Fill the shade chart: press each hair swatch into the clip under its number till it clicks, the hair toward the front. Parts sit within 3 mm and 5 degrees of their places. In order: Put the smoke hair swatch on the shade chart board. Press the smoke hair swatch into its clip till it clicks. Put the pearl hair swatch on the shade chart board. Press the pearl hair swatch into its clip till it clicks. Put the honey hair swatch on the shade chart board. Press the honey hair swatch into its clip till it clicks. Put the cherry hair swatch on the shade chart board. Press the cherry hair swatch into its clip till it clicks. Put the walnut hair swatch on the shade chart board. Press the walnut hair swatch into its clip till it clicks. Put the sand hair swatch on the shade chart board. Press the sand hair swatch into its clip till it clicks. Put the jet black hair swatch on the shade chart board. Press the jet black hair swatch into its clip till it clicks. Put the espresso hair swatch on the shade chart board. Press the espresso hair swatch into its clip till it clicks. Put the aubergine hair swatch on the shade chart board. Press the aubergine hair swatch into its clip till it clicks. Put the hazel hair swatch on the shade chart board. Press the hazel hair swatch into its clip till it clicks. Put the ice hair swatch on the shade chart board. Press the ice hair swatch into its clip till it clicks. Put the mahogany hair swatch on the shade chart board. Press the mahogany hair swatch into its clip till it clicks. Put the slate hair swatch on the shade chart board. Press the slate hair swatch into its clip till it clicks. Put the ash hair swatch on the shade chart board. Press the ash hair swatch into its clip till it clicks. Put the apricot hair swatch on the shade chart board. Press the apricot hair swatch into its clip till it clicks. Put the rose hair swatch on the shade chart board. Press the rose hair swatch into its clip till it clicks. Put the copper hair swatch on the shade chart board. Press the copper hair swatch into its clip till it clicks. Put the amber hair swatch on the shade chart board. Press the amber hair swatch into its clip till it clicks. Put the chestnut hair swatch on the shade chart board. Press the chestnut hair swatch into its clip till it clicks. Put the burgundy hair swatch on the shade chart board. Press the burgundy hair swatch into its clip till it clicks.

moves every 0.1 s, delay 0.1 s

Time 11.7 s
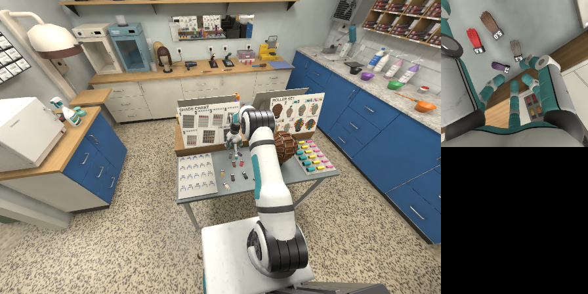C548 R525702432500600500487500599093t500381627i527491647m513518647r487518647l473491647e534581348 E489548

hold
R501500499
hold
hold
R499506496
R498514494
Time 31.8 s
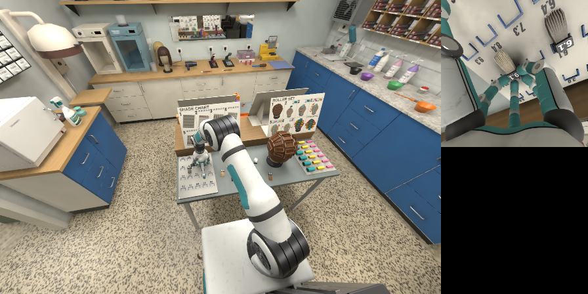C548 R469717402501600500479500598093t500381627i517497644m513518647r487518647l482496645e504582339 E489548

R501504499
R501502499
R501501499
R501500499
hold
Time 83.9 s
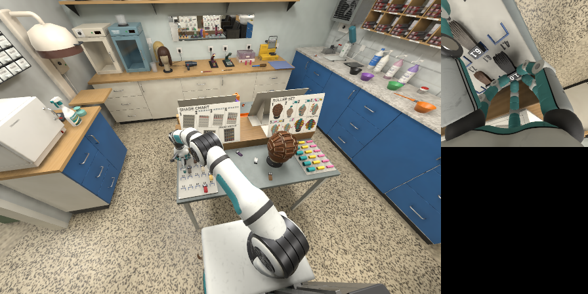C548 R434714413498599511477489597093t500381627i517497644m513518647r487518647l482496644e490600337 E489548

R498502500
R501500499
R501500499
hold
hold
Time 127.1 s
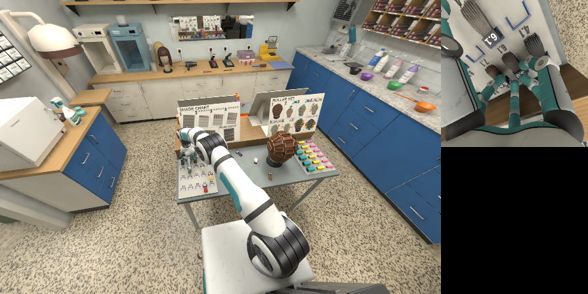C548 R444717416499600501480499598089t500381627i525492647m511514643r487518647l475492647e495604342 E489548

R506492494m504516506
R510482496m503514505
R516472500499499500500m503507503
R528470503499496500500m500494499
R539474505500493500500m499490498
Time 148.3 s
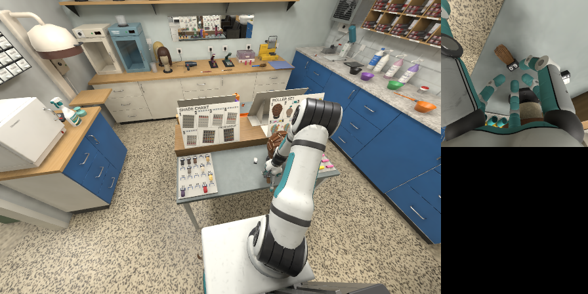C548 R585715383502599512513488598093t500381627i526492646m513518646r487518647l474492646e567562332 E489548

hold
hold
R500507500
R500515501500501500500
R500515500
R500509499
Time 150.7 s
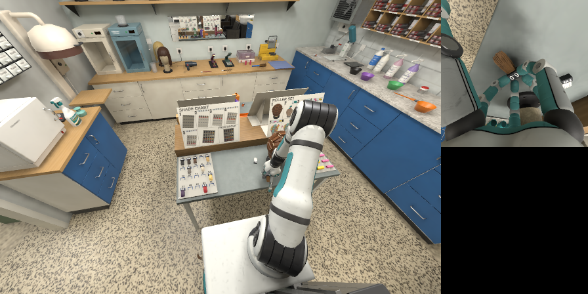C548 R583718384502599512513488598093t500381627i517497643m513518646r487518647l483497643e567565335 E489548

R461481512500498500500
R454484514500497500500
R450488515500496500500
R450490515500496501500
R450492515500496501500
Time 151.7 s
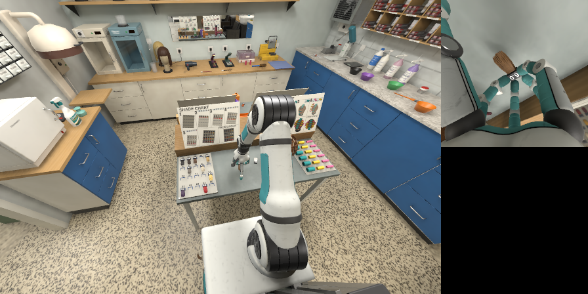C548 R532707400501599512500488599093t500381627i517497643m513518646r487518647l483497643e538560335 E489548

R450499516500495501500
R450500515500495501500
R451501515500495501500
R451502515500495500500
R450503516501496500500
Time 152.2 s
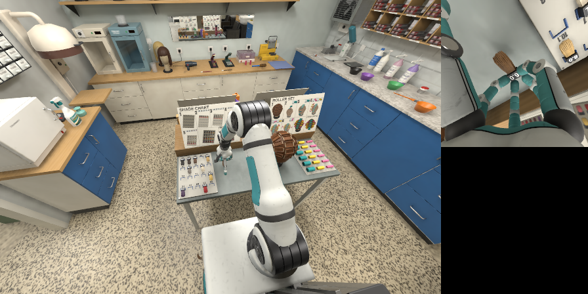C548 R505708408499599511491489599093t500381627i517497643m513518646r487518647l483497643e525566338 E489548

R450504516501496501500
R451505515500496501500
R452506515500496501500
R454507514501497501500
R458509513501498501500
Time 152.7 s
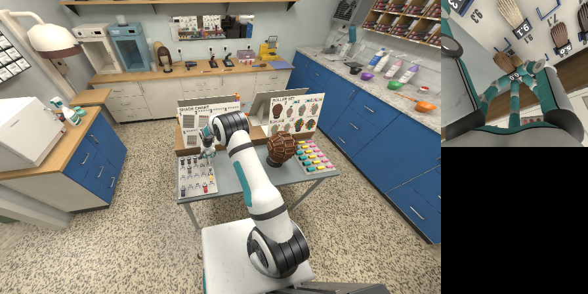C548 R477711417498599511484489598093t500381627i517497643m513518646r487518647l483497643e511579341 E489548

R469510510
R481509506
R492506502
R498503500
hold
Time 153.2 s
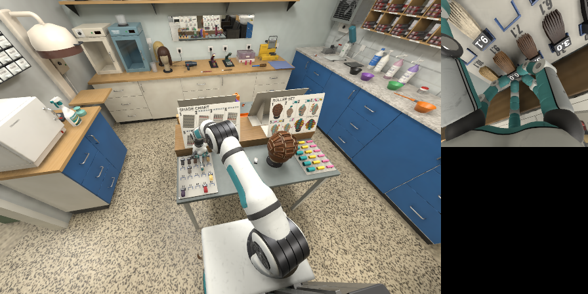C548 R465716421498599512482488598093t500381627i517497643m513518646r487518647l483497643e504590343 E489548

hold
R501500499
hold
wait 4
R503498499
hold
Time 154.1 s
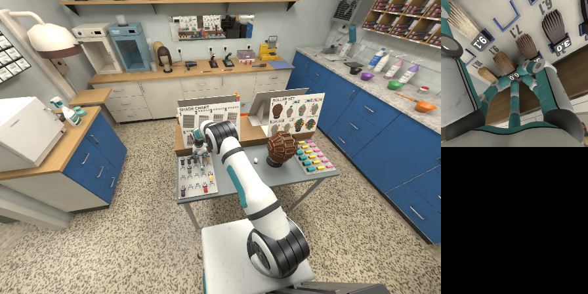C548 R464717421498599512482488598093t500381627i517497643m513518646r487518647l483497643e504590343 E489548

hold
hold
R501501502500499500500
R501504503
R502504502
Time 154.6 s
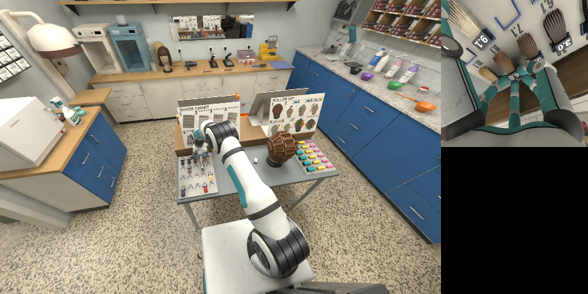C548 R465717421498599512482488598093t500381627i517497643m513518646r487518647l483497643e504591343 E489548

R501502500
R501500500
hold
hold
hold
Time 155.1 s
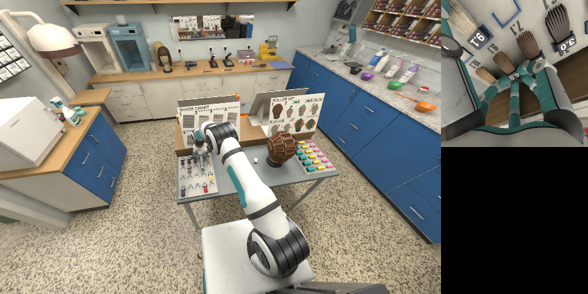C548 R465718422498599512482488598093t500381627i517497643m513518646r487518647l483497643e504593344 E489548

hold
Ri506498499l494498499
hold
R501499499i506498499l494498499
Ri507498500l494498499
Ri505497503l494497503
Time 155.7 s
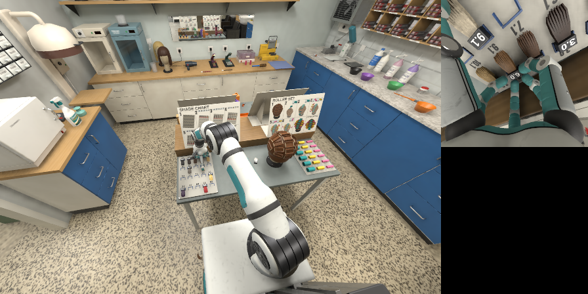C548 R465718422498599512482488598093t500381627i523495642m513518646r487518647l477495642e504593344 E489548

Ri503498503
Ri500498503l497497504
Ri500498503l496496504
Ri501498503l494495504
Ri503498503l492494504
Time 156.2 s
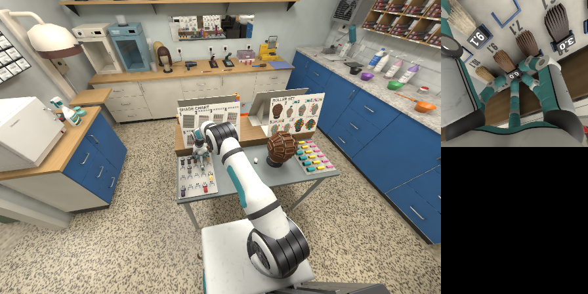C548 R465718422498599512482488598093t500381627i524493645m513518646r487518647l475493644e504592344 E489548

Ri504498502l490494504
Ri506499501l488495503
R503500498499500500500i508499500m499500501
R505491495496499499500i508500499l488497502
R508484493493499499500i508500498l488498501
R510489492492500499500i501500499l495502500
R510500491493500499500i496500501m500500499l506502500
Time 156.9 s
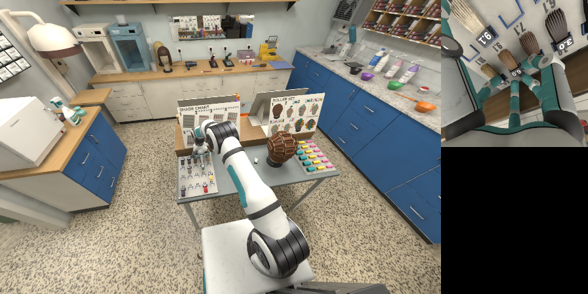C548 R466714421499600507480493598093t500381627i531492645m513518647r487518647l465489647e505591343 E489548

R505507496496500499500i494500502l509502500
R501509502i495500502l509501500
R500509502m501500500
R501509500m503504503
R502508498m504507505
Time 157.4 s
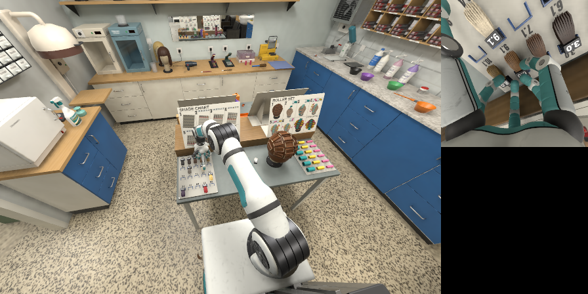C548 R468716420500600501481499598090t500381627i526492646m511514644r487518647l473492646e505594345 E489548

Rm504509505l501500500
R503507497m505511505
Rm505513506
R503506497m505514506
R504501496m504514506
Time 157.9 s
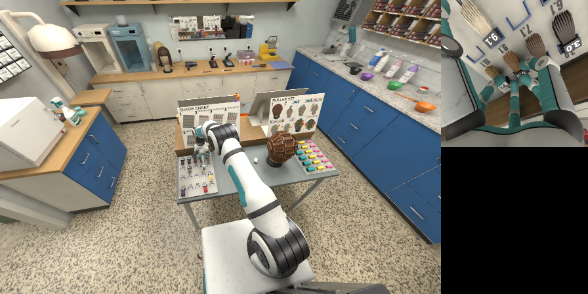C548 R468717420499600501481499598090t500381627i526492646m511514642r487518647l475492646e505595346 E489548

R504496495
R503491495m503512505
R502487497m502508504
R502486498m501499502
R502488498m500494499
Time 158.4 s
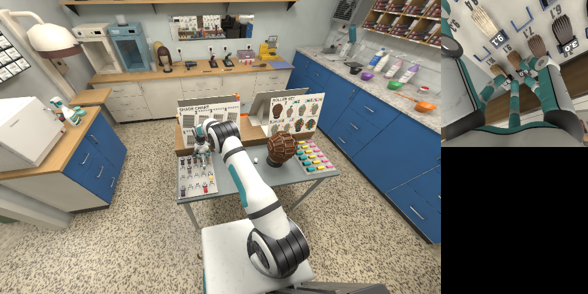C548 R469713418500600500481500598098t500381627i526492646m514527648r487518647l475492646e506591344 E489548

R501493499m499492498
hold
hold
hold
Ri507497500m502502500r498501500
Ri511496502
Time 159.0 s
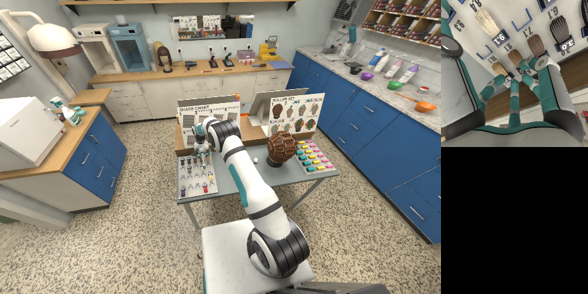C548 R469711418500600500481500598093t500381627i526492646m514519647r487518647l475492646e506589343 E489548

Ri515495504
Ri515495503
Ri515495502
Ri516495502
Ri516495501
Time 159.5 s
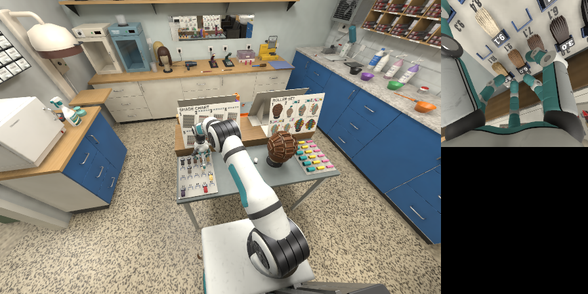C548 R469711418500600500481500598097t500381627i544486650m515521647r486519647l475492646e506589343 E489548

Ri516495500
Ri516495499
Ri516495498
Ri516495497
Ri516495496
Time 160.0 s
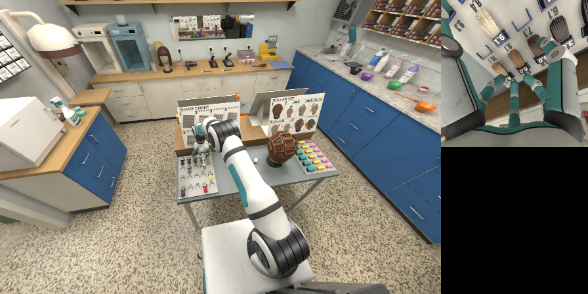C548 R469711418500600500481500598097t500381627i569478651m516521647r486519647l475492646e506589343 E489548

R502498499i515495495
R508494498500504500500i515495494
R515490498500509500500i515495493
R528490496500516499500i515495492
R539491495500523499500i514495492
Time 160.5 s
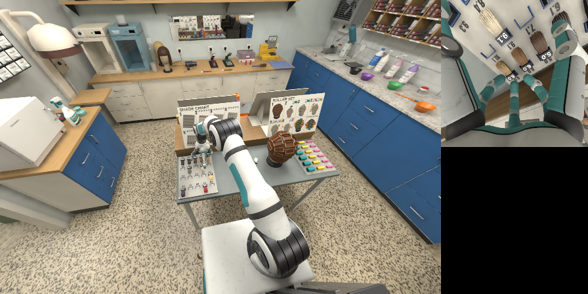C548 R472709418500600500487500599097t500381627i592471643m516521647r486519647l475492646e508586343 E489548

R544494494500527499500i511496492
R543497493501529499500i507497494
R540500493501529498500i505498496
R538500493501529498500i506498495
R537501493501530498500
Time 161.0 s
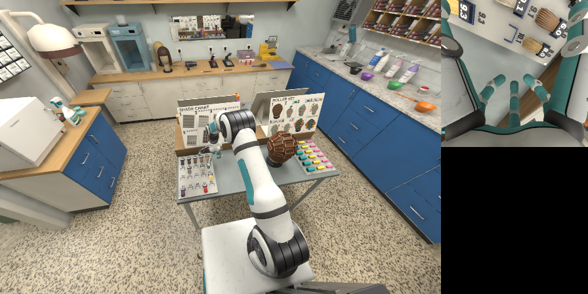C548 R493707415502600501536499593097t500381627i608465633m516521647r485519647l475492646e517577342 E489548

R536501493501530499500i504499496
R535501494501530499500i502500498
R534501494502529498500
R534503494502529498500i499500500
R534503495502530499500
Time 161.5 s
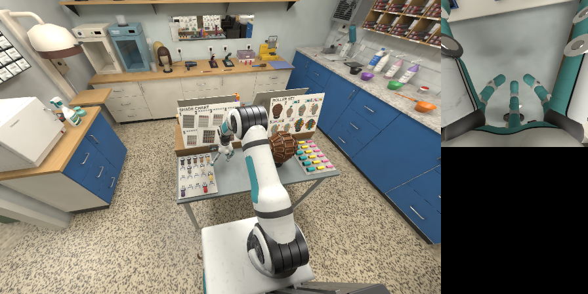C548 R512708412505600501580495560097t500381627i613464629m516521647r485519647l475492646e526573342 E489548

R534502496502530499500
R534502496502529498500
R535501500502529498500
R535501503503529499500
R536500506503529499500
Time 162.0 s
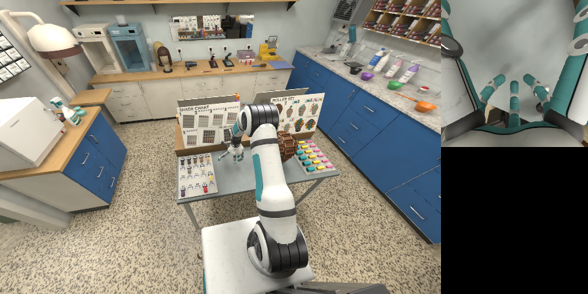C548 R530710411508600501599492507097t500381627i611464629m516521647r485519647l475492646e534571343 E489548

R537499507503530498500
R538498508503530498500
R540498509503529499500
R542500509503528499500
R541501508503526499500
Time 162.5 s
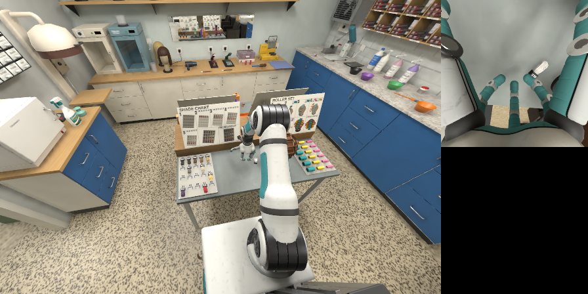C548 R551710416510599501588491453097t500381627i611464629m516521647r485519647l475492646e544574345 E489548

R533503506503519499500
R524504504502512499500
R513504502501507499500
R505502500
hold
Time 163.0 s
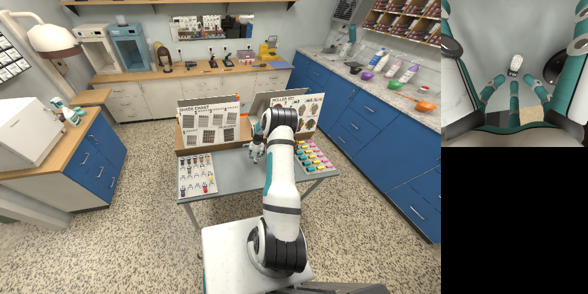C548 R566712419512599501568493427097t500381627i611464629m516521647r485519647l475492646e551578347 E489548

hold
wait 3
R499500499
hold
hold
hold
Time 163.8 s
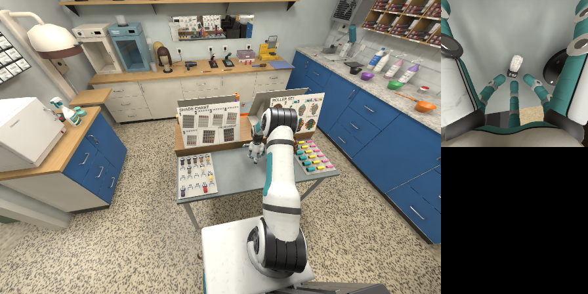C548 R566713419512599501568493427097t500381627i611464629m516521647r485519647l475492646e551578347 E489548

R500508498500501500500
R499516497
R499517497
R500510499
R498505500
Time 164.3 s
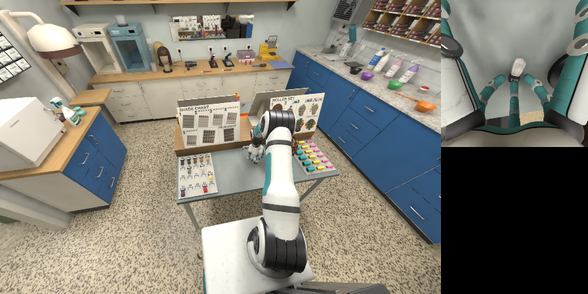C548 R565719418512599501567492426097t500381627i611464629m516521647r485519647l475492646e551581348 E489548

R495502501r500501500
R490501502r499502501
R488501502r497502502
R489501502r494502503
R492500501r492502503
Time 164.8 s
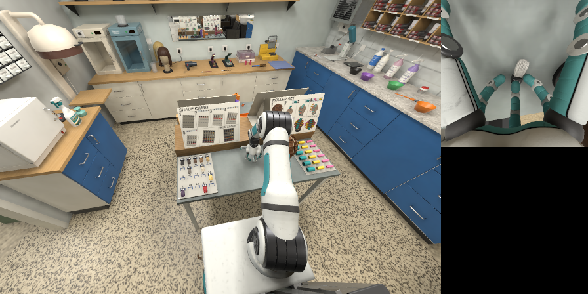C548 R561719420512599501567492426096t500381627i611464629m516521647r488520646l475492646e549583349 E489548

R496495499501502501500r489501504
R499491498501506502500r489500503
R502488496501512505500r495500501
R503489493501518507500r504499498
R504494490501519507500r507499498
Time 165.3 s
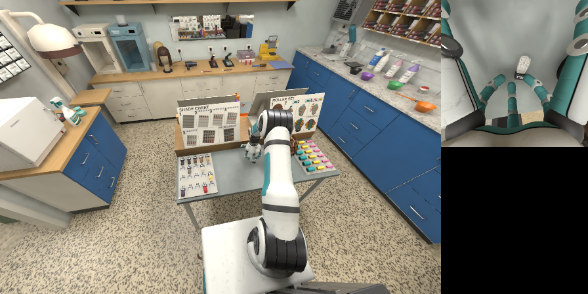C548 R560715419507600501557496418101t500381627i611464629m516521647r478520649l475492646e549580348 E489548

R504498490500517506500r507500498
R503501492499511504500
R501501496500505502500r502500499
R501500497
R501499498
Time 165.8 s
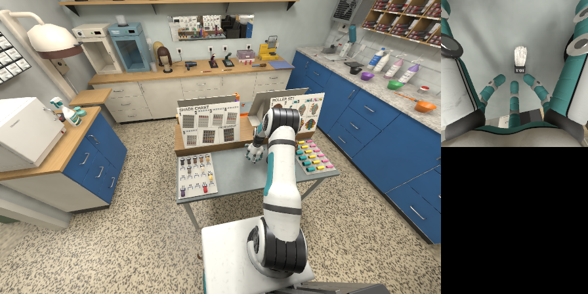C548 R561715416500600500538500408097t500381627i611464629m516521647r485520647l475492646e553578347 E489548

hold
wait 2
R506506498
R510513498500501500500
R508514498
R504510499
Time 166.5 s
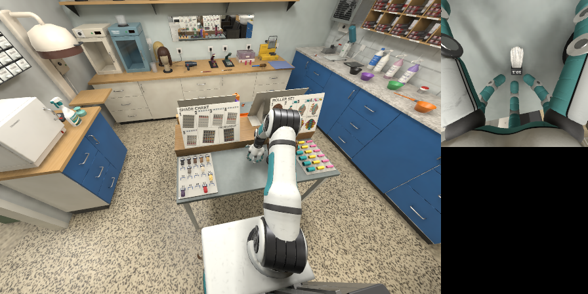C548 R564718415500600500538500408097t500381627i611464629m516521647r486520647l475492646e554580347 E489548

R501505499
hold
hold
hold
Rm496495501l507502501
R500500499m491488493l514504493
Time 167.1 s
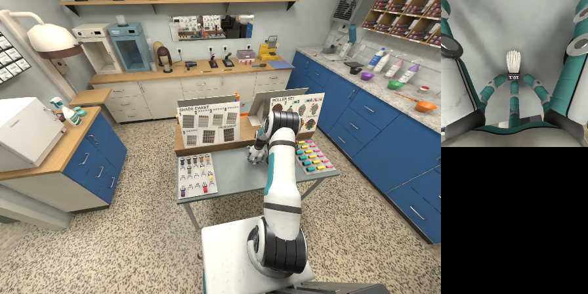C548 R565721415500600500538500407097t500381627i611464629m516521647r486520647l475492646e555582348 E489548

Rm491488493l514504493
R500499499m491488493l513504493
Rm491490492l512506492
Rm490491492l512508492
hold
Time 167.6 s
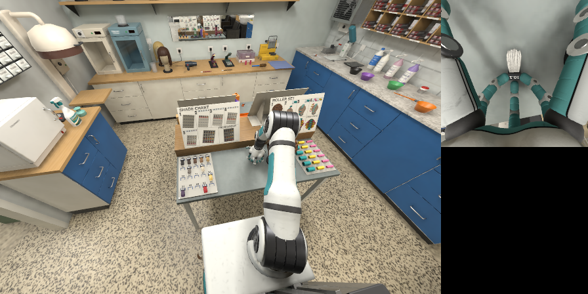C548 R564721415500600500538500407091t500381627i611464629m512513644r486520647l484492643e555582348 E489548

Rm489492492
Rl511507493
hold
hold
R499494499
R497489499500498500500
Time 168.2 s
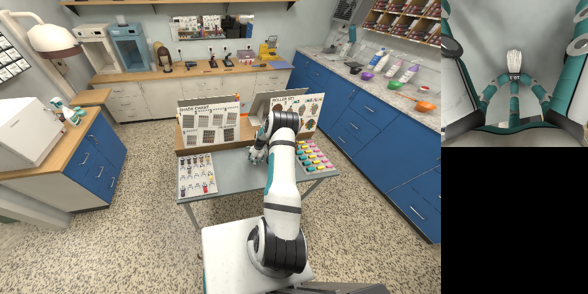C548 R564721415500600500538500407091t500381627i611464629m512513644r486520647l484493643e555582348 E489548

R490483498500491500500
R483480497500483500500
R477480497500476500500
R474485496500472500500
R474489495500471500500
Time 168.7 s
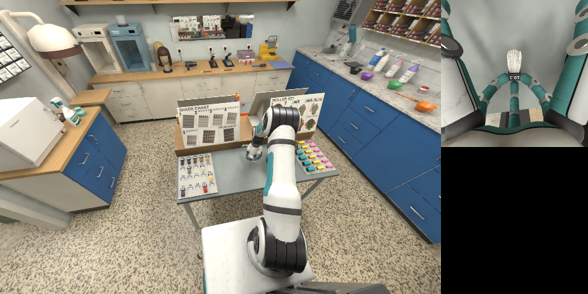C548 R558713415500600500558500419091t500381627i611464629m512513644r486520647l484493643e551575345 E489548

R475491496500470500500
R476493496500470500500
R477494496500471501500
R478496496499471501500
R479497496499471500500
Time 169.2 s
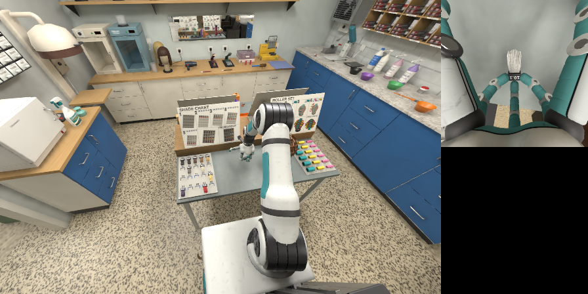C548 R544709412500600500593500462091t500381627i611464629m512513644r486520647l484493643e544571343 E489548

R479497497500471500500
R479497497500471501500
R479497497500471501500
R480497497500471500500
R480498496500470500500
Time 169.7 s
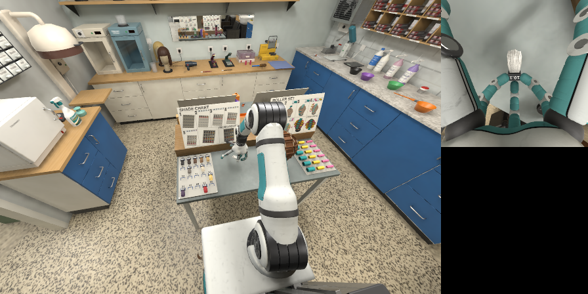C548 R532708411500600500599500517091t500381627i611464629m512513644r486520647l484493643e538570342 E489548

R480499496500470501500
R480499497500471501500
R481499497500471501500
R480499497500471500500
R480500496500471500500
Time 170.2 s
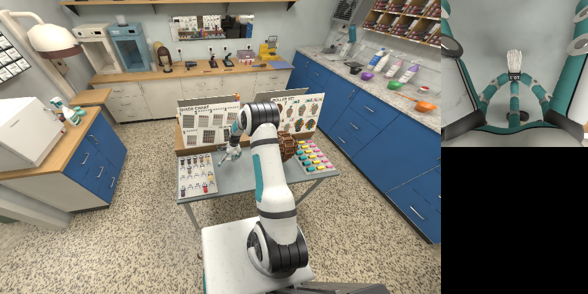C548 R521707409500600500574500567091t500381627i611464629m512513644r486520647l484493643e532569341 E489548

R480500496500470500500
R481500497500470501500
R480500497500471501500
R479501497500471500500
R478501496500471500500
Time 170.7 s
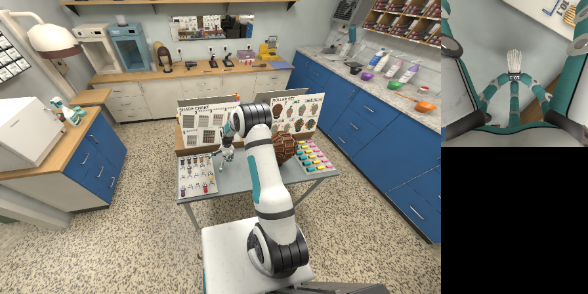C548 R510708408500600500527500596091t500381627i611464629m512513644r486520647l484493643e526570341 E489548

R478501496500471501500
R478502496500471501500
R477503496500470500500
R476504496500470500500
R474504496500471501500
